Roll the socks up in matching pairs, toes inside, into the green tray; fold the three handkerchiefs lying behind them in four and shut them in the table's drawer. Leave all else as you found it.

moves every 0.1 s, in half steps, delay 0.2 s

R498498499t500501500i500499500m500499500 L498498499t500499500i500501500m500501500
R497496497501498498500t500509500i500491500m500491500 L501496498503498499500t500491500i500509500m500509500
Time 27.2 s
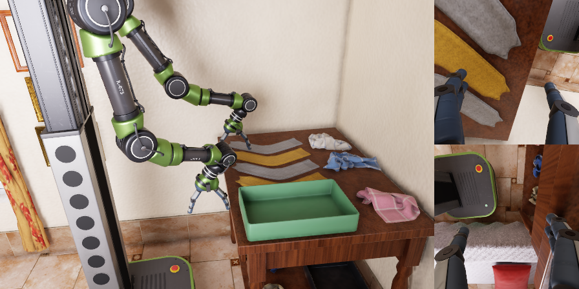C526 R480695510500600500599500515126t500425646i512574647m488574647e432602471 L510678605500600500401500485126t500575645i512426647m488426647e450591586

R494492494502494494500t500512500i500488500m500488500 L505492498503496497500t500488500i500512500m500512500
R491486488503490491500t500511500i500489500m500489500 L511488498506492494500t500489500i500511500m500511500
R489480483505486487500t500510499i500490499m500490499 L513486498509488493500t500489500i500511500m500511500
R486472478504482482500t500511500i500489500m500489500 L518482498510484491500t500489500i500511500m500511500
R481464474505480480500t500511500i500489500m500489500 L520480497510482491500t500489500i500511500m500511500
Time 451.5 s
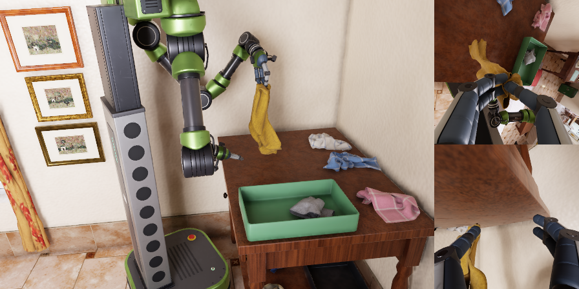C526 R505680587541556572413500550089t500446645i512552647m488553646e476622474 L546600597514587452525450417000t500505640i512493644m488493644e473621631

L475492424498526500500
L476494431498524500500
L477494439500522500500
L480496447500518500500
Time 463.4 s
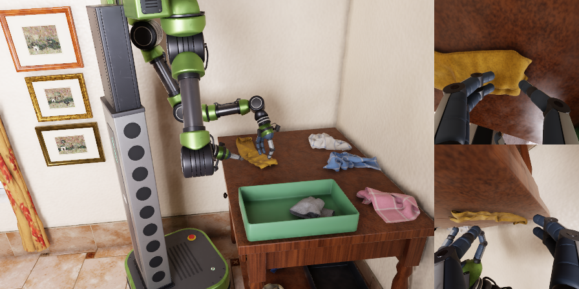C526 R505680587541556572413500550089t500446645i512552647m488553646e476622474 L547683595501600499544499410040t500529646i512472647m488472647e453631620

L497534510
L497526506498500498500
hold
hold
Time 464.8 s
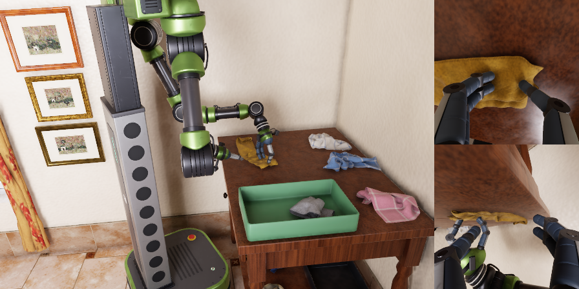C526 R505680587541556572413500550089t500446645i512552647m488553646e476622474 L548691597502600497544496410041t500529646i512472647m488472647e453632621

hold
Lt500501500
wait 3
Lm500499500
hold
Lt500501501
L498504502
hold
hold
Lt500496499i500504499m500503499
Lt500487497i500510498m500510498
Lt500479493i500516496m500516496
L496504500t500480493i500516496m500516496
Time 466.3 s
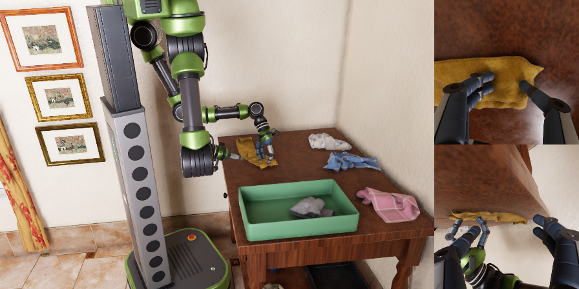C526 R505680587541556572413500550089t500446645i512552647m488553646e476622474 L548691597502600497544496410040t500529646i512472647m488472646e453631621

L496504500t500490497i500510498m500509498
Lt500499502i500503501m500503501
L498502500t500504504i500499502m500499502
Lt500504503i500498502
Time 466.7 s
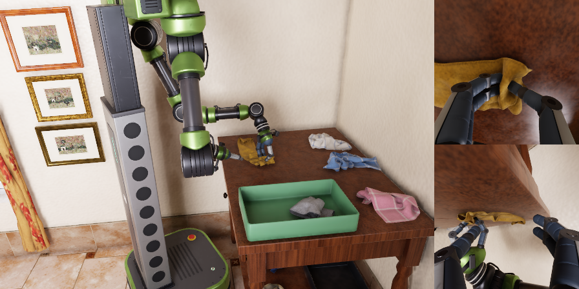C526 R505680587541556572413500550089t500446645i512552647m488553646e476622474 L548692597502600497544496410005t500509639i512487643m488487643e453632621

L498504502m500499501
L498506502t500503502m500498501
Lt500503502i500498501m500498502
Lt500503502
L496504502t500504502i500497502m500497502
Lt500506501i500494501m500494501
Lt500509501i500491502m500491502
Lt500508501i500491502
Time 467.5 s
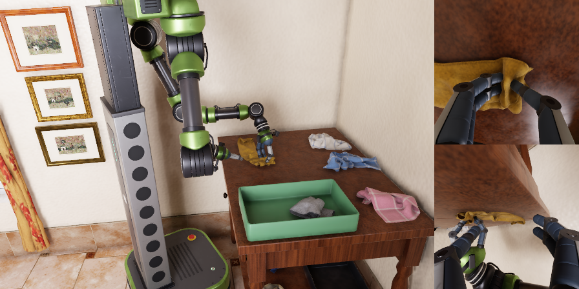C526 R505680587541556572413500550089t500446645i512552647m488553646e476622474 L548691597502600497544496410011t500515644i512486645m488486645e453631621

Lt500507501i500491502m500491502
Li500491502m500491502
Lt500504500i500491502m500490502
Lt500501500i500491502m500491502
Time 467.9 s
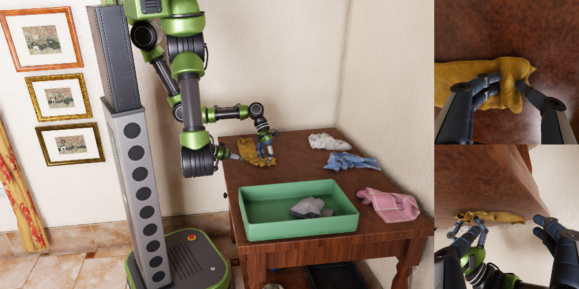C526 R505680587541556572413500550089t500446645i512552647m488553646e476622474 L548691597502600497544496410024t500523645i512482645m488482645e453631621

Lt500496499i500500501m500499501
L496506502t500486496i500508498m500508498
Lt500477491i500516495m500516495
L498504502t500476489i500519493m500519493
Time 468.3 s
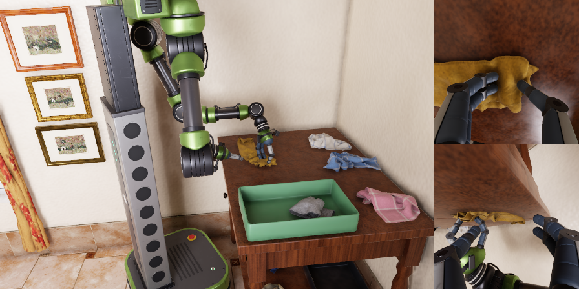C526 R505680587541556572413500550089t500446645i512552647m488553646e476622474 L548691597502600497544496410030t500525645i512478646m488478646e453631621

L498502500t500480491i500517494m500517494
Lt500488496i500512497m500512497
L498502500t500492497i500508498m500508498
L498504500t500495499i500506499m500506499
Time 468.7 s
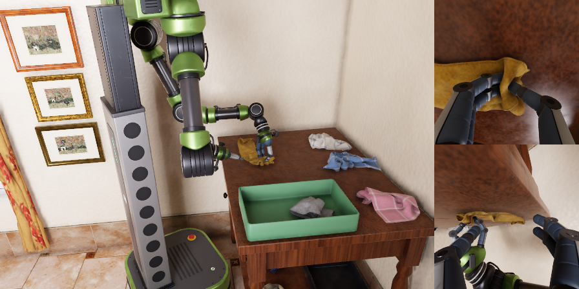C526 R505680587541556572413500550089t500446645i512552647m488553646e476622474 L548692597502600497544496410004t500510641i512489643m488489643e453632621

Lt500498500i500504500m500503500
Lt500500501i500501500m500501500
Lt500496499i500504499m500504499
Lt500496499
Lt500489495i500509497m500509497
Lt500481490i500516494m500516494
Lt500478488i500519492m500519492
Lt500478487i500519491
Lt500477487i500519491m500519491
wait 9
L498488502
L496476503498500500500
L493462505496500500500
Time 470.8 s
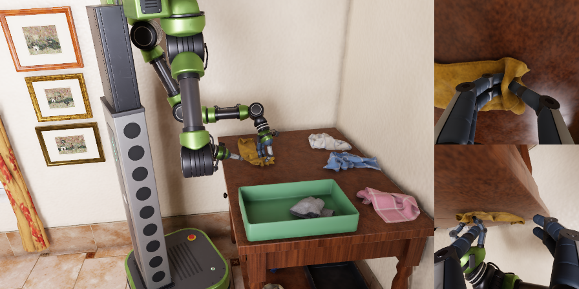C526 R505680587541556572413500550089t500446645i512552647m488553646e476622474 L548692597502600497544496410003t500510642i512490644m488490644e453631621

L493452507494500499500i500520491
L491444509492500497500
L491442511492500497500
L492446513493500495500m500519491
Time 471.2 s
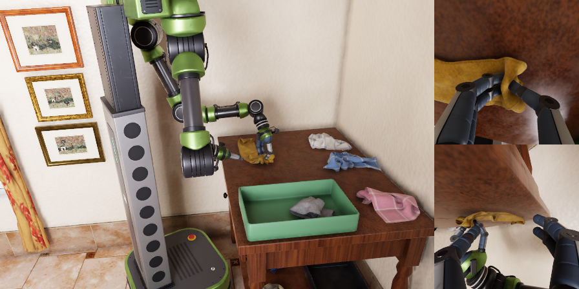C526 R506680587541556572413500550089t500446645i512552647m488553646e476622474 L547688598502600496544495410003t500510642i512490644m488490644e452632622

L492454513494500497500
L495470511
L495482505496500500500
hold
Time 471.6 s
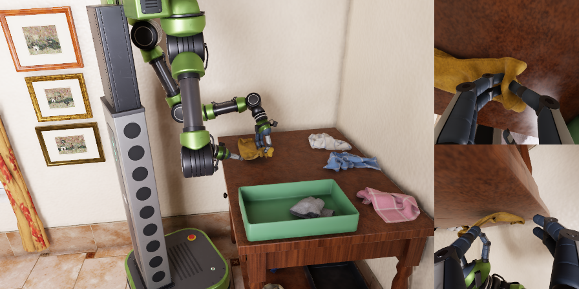C526 R505680587541556572413500550089t500446645i512552647m488553646e476622474 L546679600504600492544491411003t500510642i512490644m488490644e450632623

hold
hold
hold
L493490505
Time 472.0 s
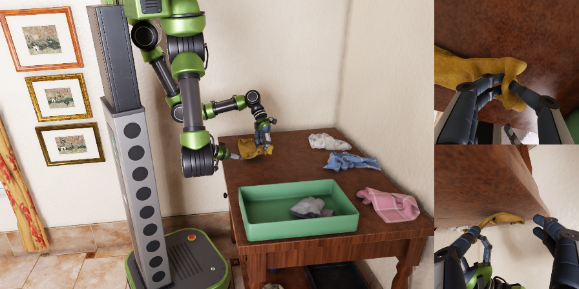C526 R505680587541556572413500550089t500446645i512552647m488553646e476622474 L546677600504599490544489411003t500510642i512490644m488490644e450633623

L491480509498500498500
L488466513496500498500
L486456514495500495500
L486446516493500495500
L484438518491500495500
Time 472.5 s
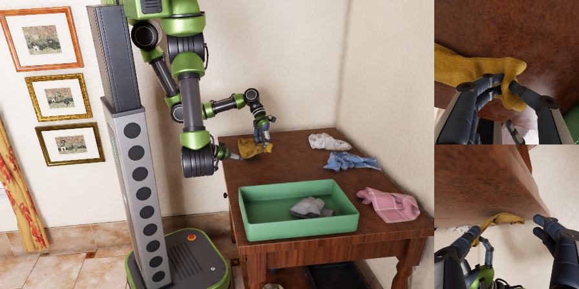C526 R505680587541556572413500550089t500446645i512552647m488553646e476622474 L545674601505599489544488411003t500510642i512490644m488490644e449633623

L484430518489500495500
L482424516489500495500m500519491
L484416512487500494500
L487412510487500492500
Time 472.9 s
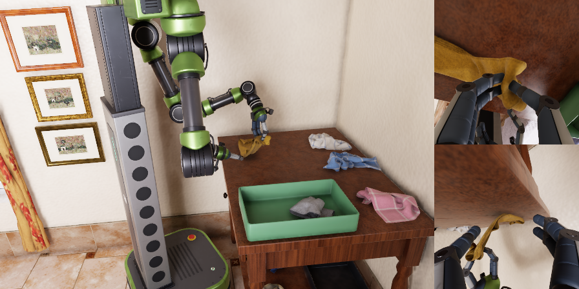C526 R505680587541556572413500550089t500446645i512552647m488553646e476622474 L543665604508598484544482412003t500510642i512490644m488490644e447633624

L491410507487498492500
L494408499487498492500
L497406494489496495500
L500406486489496495500
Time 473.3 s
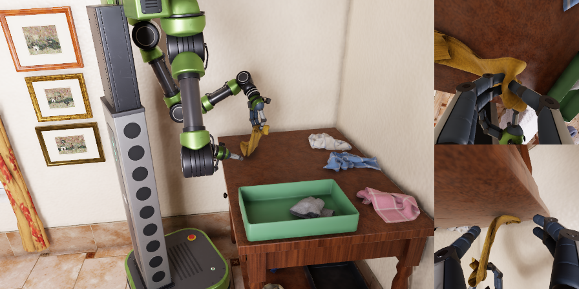C526 R505680587541556572413500550089t500446645i512552647m488553646e476622474 L542651605512597478543475414003t500510642i512490644m488490644e447633626

L503404478489496495500
L505404472487496492500
L506408468487494492500
L506410465487494492500
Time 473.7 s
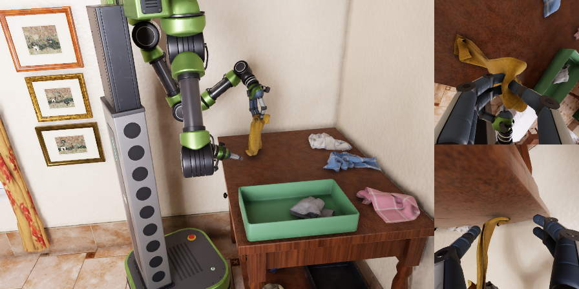C526 R505680587541556572413500550089t500446645i512552647m488553646e476622474 L542637603516595472544468416003t500510642i512490644m488490644e450632626

L507416463487494494500
L507420459489494495500
L509426457491496495500
L512430455493496495500
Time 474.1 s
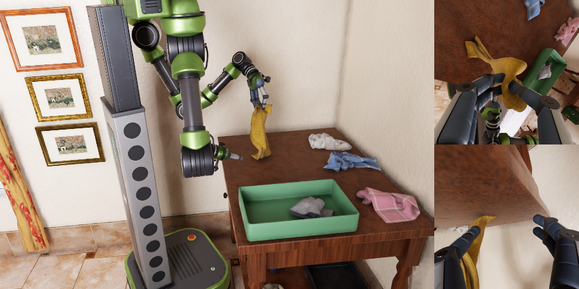C526 R505680587541556572413500550089t500446645i512552647m488553646e476622474 L544623597520592466546461420003t500510642i512490644m488491644e455631626

L516434450493496495500
L519438446493496495500
L523440440495494495500
L526442435494494497500
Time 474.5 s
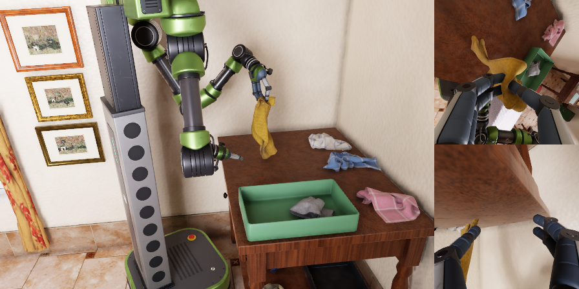C526 R505680587541556572413500550089t500446645i512552647m488553646e476622474 L546613590523590463547457423003t500510642i512490644m488491644e460628624

L529446431494496497500
L531448429494496497500
L531456431495496495500
L530460435
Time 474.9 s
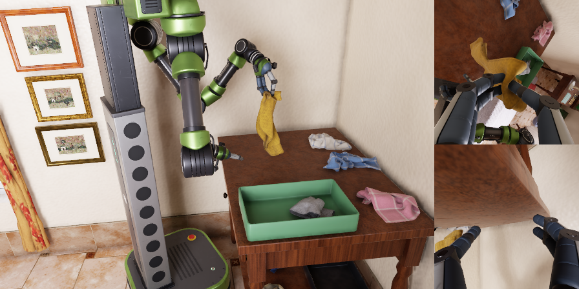C526 R505680587541556572413500550089t500446645i512552647m488553646e476622474 L551604580525589461548454425003t500510642i512490644m488491644e467625620

L527468441497496496500
L524472449496496498500
L520478454
L515482463496498498500
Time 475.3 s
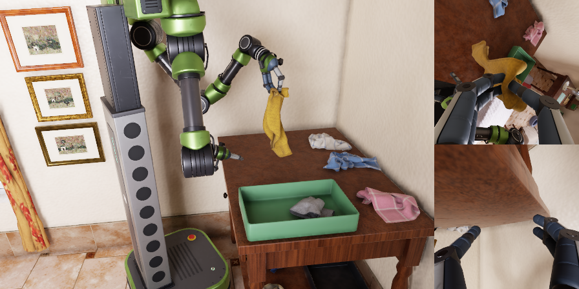C526 R505680587541556572413500550089t500446645i512552647m488553646e476622474 L556598570527588460549452427003t500510642i512490644m488491644e473621615

L509488475
hold
hold
hold
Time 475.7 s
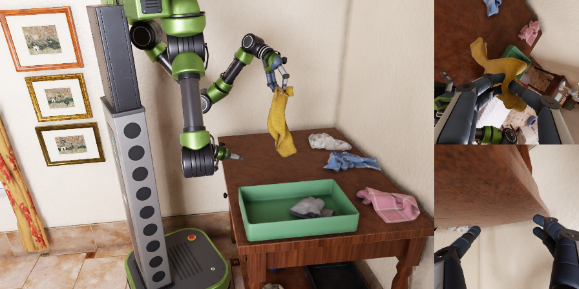C526 R505680587541556572413500550089t500446645i512552647m488553646e476622474 L558596564528587459549450428003t500510642i512490644m488491644e475618612

hold
hold
hold
hold
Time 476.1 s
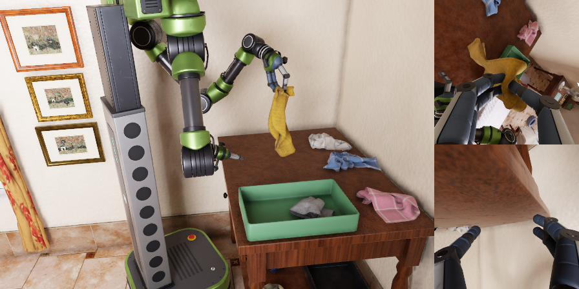C526 R505680587541556572413500550089t500446645i512552647m488553646e476622474 L559596564529587459549450429003t500510642i512490644m488491644e476618612

hold
hold
hold
hold
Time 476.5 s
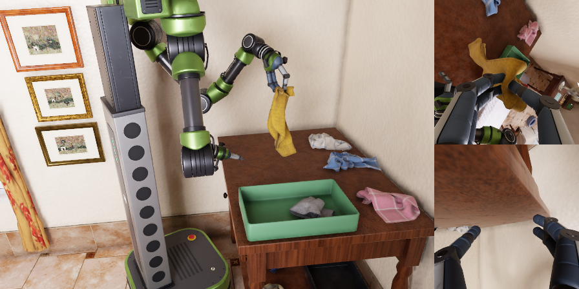C526 R505680587541556572413500550089t500446645i512552647m488553646e476622474 L559596563529587459549450429003t500510642i512490644m488491644e476618612

hold
hold
hold
hold
